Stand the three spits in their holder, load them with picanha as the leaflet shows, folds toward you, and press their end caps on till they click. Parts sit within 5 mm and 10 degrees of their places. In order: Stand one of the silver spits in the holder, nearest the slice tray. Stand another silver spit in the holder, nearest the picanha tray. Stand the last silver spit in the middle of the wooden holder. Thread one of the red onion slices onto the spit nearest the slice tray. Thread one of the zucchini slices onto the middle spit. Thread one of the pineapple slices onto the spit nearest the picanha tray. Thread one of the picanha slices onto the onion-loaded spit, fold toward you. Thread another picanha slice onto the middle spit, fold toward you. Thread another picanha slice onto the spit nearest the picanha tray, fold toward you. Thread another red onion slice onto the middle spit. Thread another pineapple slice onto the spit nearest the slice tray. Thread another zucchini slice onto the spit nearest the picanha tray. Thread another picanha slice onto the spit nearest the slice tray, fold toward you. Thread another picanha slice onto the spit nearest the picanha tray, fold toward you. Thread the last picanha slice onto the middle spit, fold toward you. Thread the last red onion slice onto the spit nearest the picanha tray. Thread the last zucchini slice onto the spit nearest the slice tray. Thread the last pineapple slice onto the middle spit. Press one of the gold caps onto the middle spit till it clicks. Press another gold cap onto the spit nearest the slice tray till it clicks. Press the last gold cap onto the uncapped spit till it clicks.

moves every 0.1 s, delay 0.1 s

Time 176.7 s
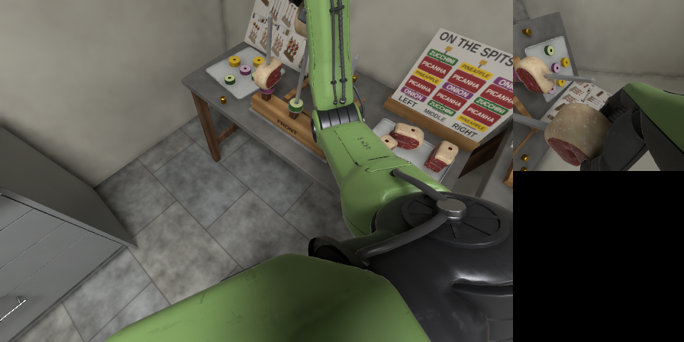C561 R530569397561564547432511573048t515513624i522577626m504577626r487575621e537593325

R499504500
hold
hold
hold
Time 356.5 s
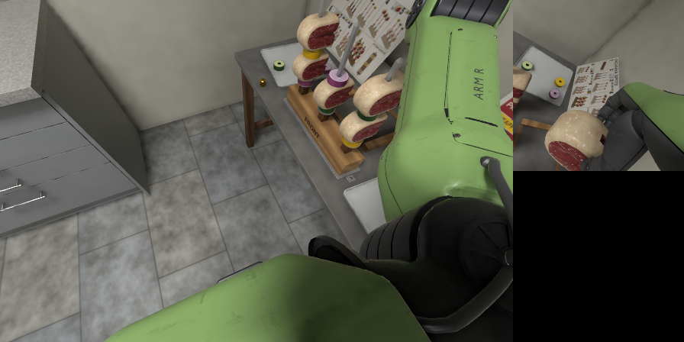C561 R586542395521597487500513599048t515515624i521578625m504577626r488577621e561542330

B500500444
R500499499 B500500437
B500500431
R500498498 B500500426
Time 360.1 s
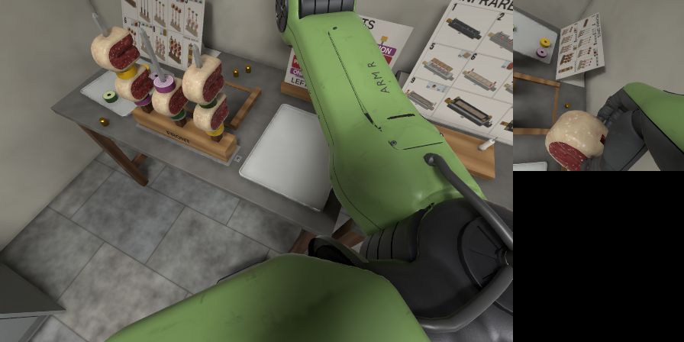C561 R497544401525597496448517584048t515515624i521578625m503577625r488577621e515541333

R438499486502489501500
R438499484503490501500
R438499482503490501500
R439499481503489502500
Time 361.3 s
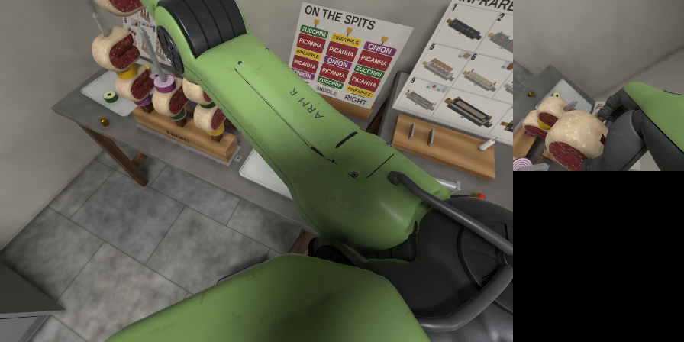C561 R426546379513597519416501555048t515515624i521578625m503577625r488577621e480542316

hold
hold
R500499498
hold
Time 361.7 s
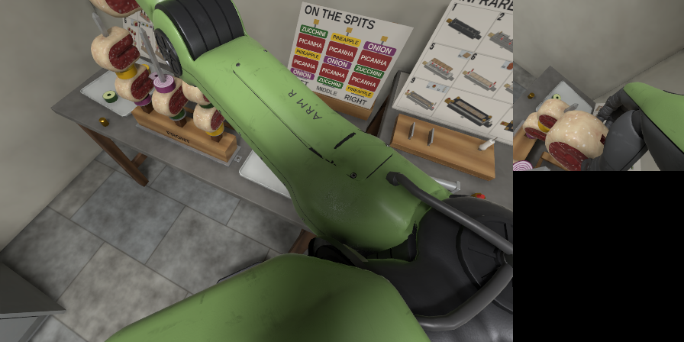C561 R426546379513597520416500554048t515515624i521577625m503577625r488577621e479543316

R503498496500499500500
R508498493501498500500
R512499490501497500500
R515501488501497500500
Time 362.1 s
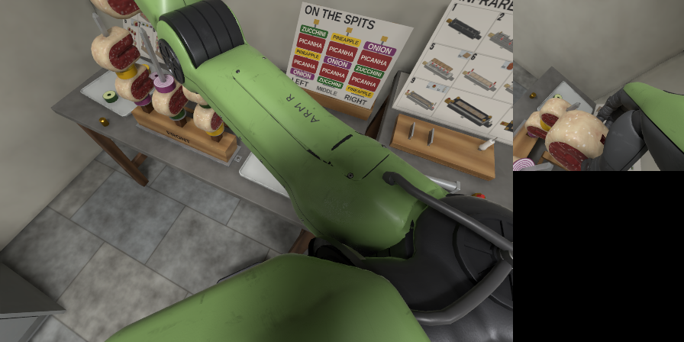C561 R428546377512597521415500553048t515515624i521577625m503577625r488577621e479546316

R513504489501497500500t500513498m501496499
R507508493
R502510497500498500500
R500511498
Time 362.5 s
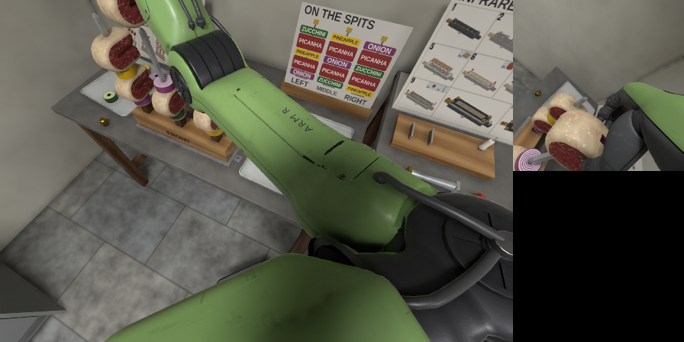C561 R432549374511597522413499549048t515515624i521577625m504577625r489577621e479555316

R500510499500499500500
R501510499500499500500
R500507499
R500502499
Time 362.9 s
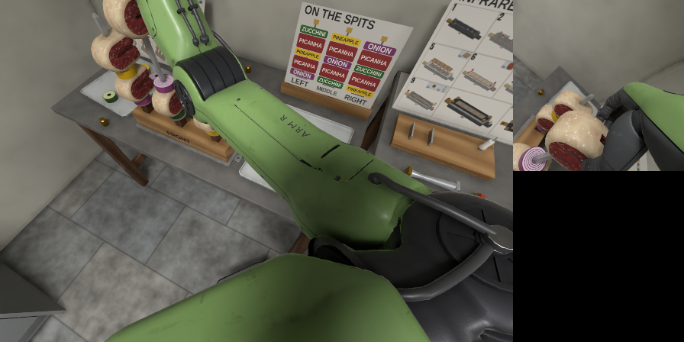C561 R432555374511597522412499548048t515515624i521577625m504577625r489577621e479560316

hold
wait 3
R501499500
hold
hold
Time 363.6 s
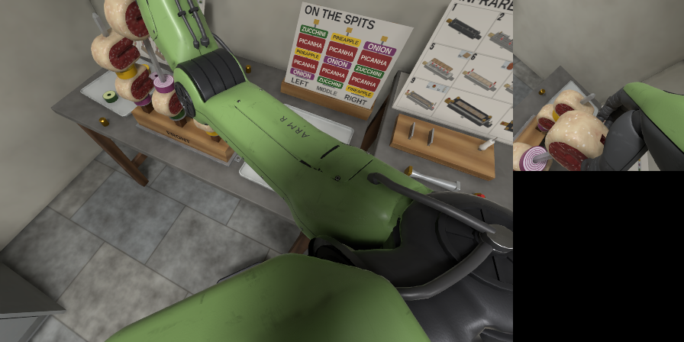C561 R432555374511597523412499548048t515515624i521577625m504577625r489577621e479561316

R500498499
hold
R500500499
R500508498500498500500
R499518498500497500500
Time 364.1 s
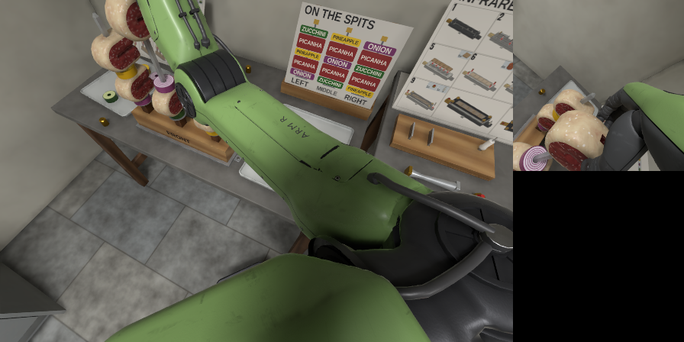C561 R432556374511597523412499548048t515515624i521577625m504577625r489577621e479561316

R499526499500497500500
R500529500500497500500
R500530499500497500500
R500530499500498500500
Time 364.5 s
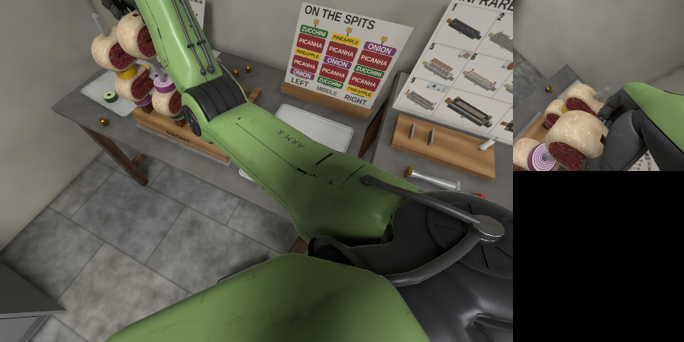C561 R432568374510597523410499544048t515515624i521577625m504577625r489577621e479570314

R500530499500498500500
R500529499500498500500
R500525499500498500500
R500520499
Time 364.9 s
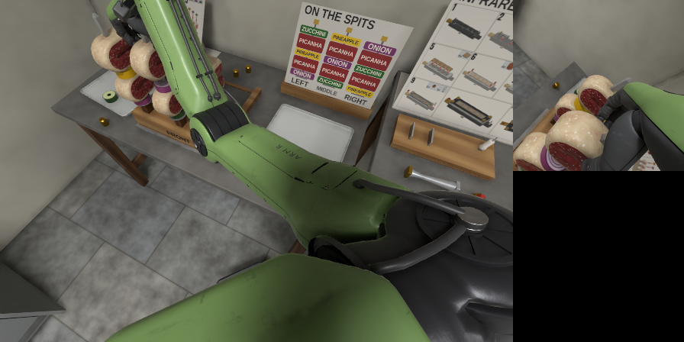C561 R432581374509597524409499541048t515515624i521577625m504577625r489577621e480581310

R500510499
hold
hold
R500499499t501510499i499495500m500497500
Rt500503500i500498500m500499500r500499500
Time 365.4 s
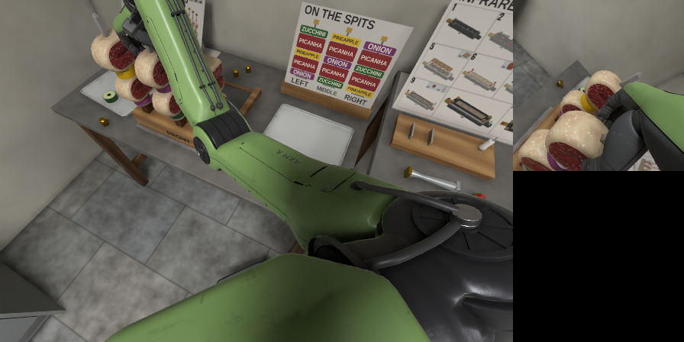C561 R432586374509597523408499540048t515515624i521577625m504577625r489577621e481585309

Rt500499500i500501500m500501500r500501500
Rt500498500i500502500m500502500r500502500
Rt500497500i500503500m500503500r500504500
R500499500t500496500i500504500m500504500r500505500
Rt500491500i500509500m500510500r500510500
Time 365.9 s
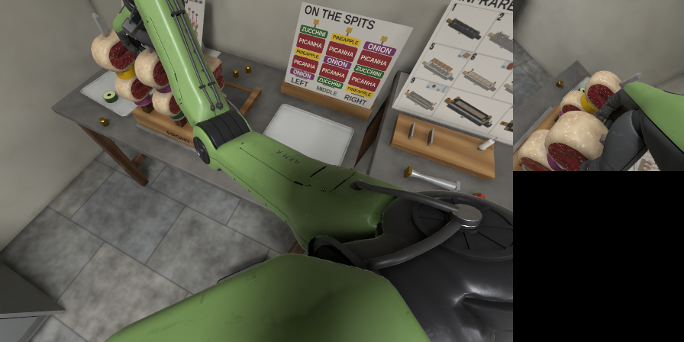C561 R432586374509597524408499540053t515512625i521580625m504580626r488579621e481585309

Rt500493500r499509500
hold
hold
hold
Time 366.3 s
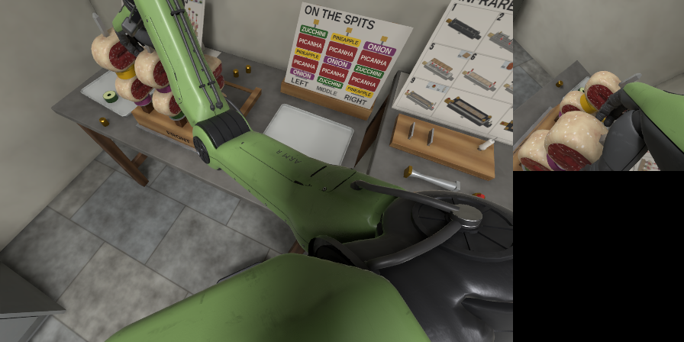C561 R432585374509597523408499540070t515504625i521589625m504589626r488590621e481584309

hold
R501497500
R501486500
R502475500500501500500
R510472504501504500500
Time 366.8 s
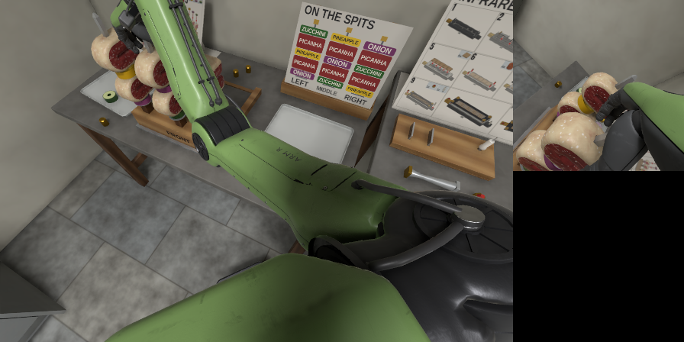C561 R432581374509597524409499541071t515504625i521589625m504589626r488590621e480583310

R522474509501506500500
R540483514503508499500
R555492518504509498500
R562496518505510497500
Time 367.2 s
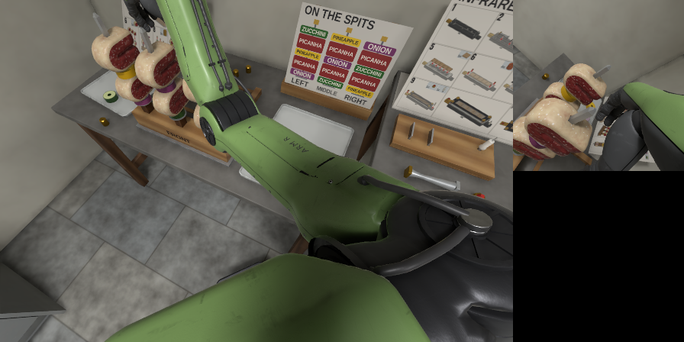C561 R445572379513596526413498549071t515504625i521589625m504589626r488590621e484579315

R563495516506510497500
R563493513508510496500
R564493511508510496500
R565492509509510495500
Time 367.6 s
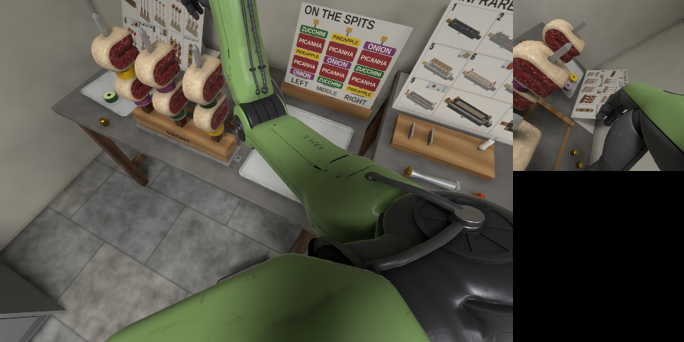C561 R472570385521592533421496562071t515504625i521589625m504589626r488590621e498585321

R565492507509510494500
R565492505510510493500t500501500
R564491502510509491500
R564490499510509490500
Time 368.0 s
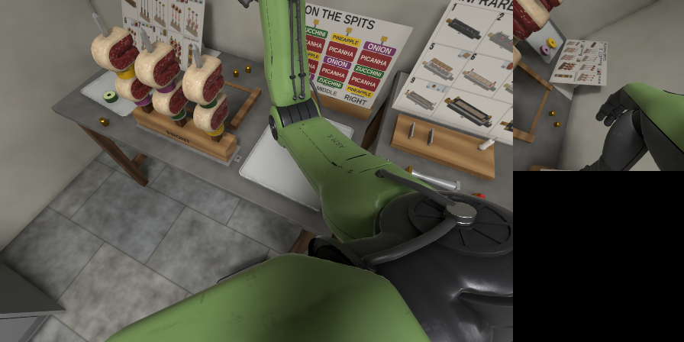C561 R501566388535584542431493572070t515504625i521589625m504589626r488590621e515589325

R564490497510509489500
R564490495510509487500
R561489493509509486500
R551490493507508488500
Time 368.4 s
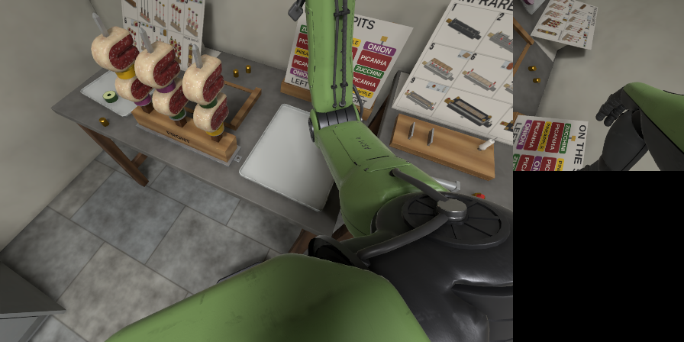C561 R529561387554569548440492580070t515504625i521589625m504589626r488590621e536592325

R539492493505506490500
R521496496502503494500
R507499499
R501500500500500499500
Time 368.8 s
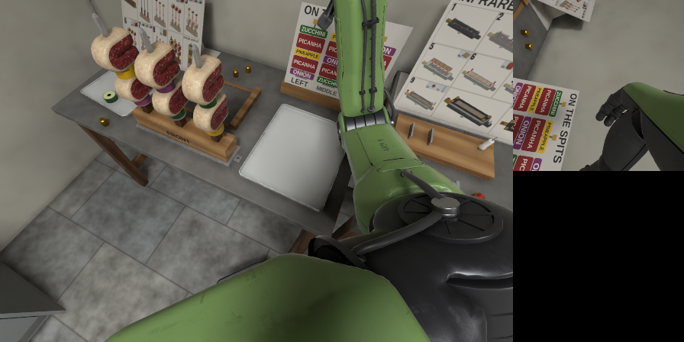C561 R543558385565559548445494583070t515504625i521589625m504589626r488590621e550592323

hold
hold
Rt500498500i500503500m500501500r500499500
Rt500493500i501508500m501505500r500484497
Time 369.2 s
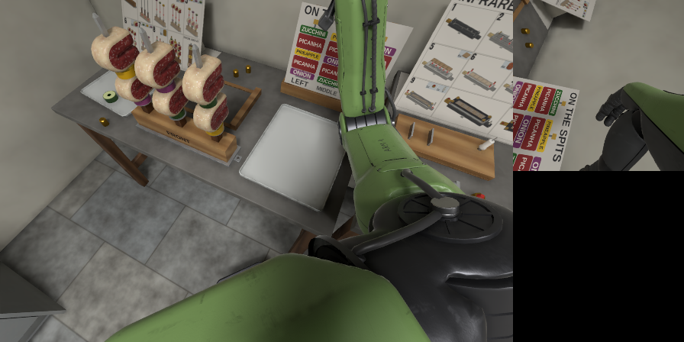C561 R543558385566558548445494583070t515504625i521589625m504589626r488590621e551592323

Rt500488500i502512500m501511500r501458479
Rt500486499i502510500m502514500r502456459
Ri502506499m502512499r503470454
Ri501504499r502490469
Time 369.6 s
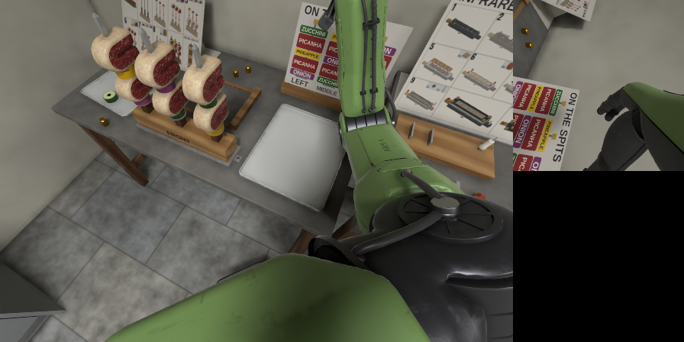C561 R543558385566558548445494583096t515491624i523602625m506602626r489544590e551592323

hold
Rt500499500r500500494
Rr500501496
R500499500
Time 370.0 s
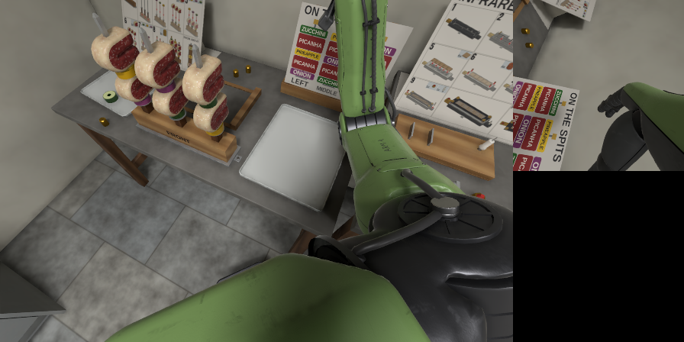C561 R543558385566558548445494583096t515488623i524606624m507607625r490540568e551592323

R500495500e500494500
R499489500e500488500
R499483499e500482500
R500478499e499479501
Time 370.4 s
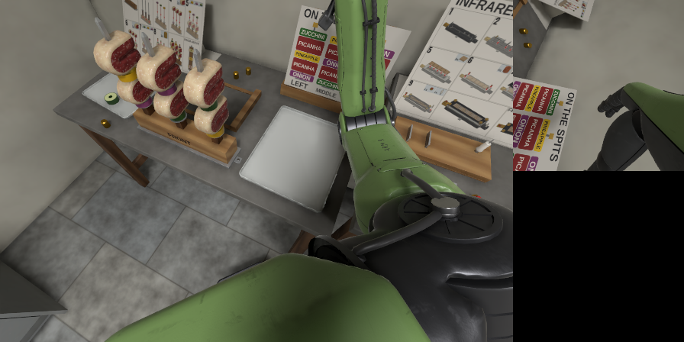C561 R543558385566558548445494583096t515488623i524606624m507607625r490540566e551593323

R500475500e498476503
R500476500e498477502
R499478500e499479501
R499479500e500479500
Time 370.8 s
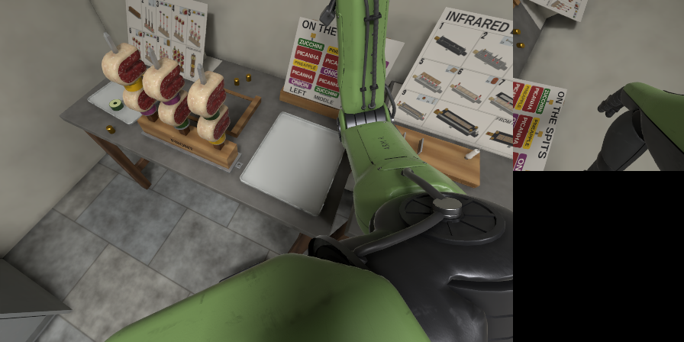C561 R543556385566558548445494583096t515488623i524606624m507607625r490540566e550592324

R500480500e500479500
R500481500e501481499
R500479500e500479500
R500479500e500479500
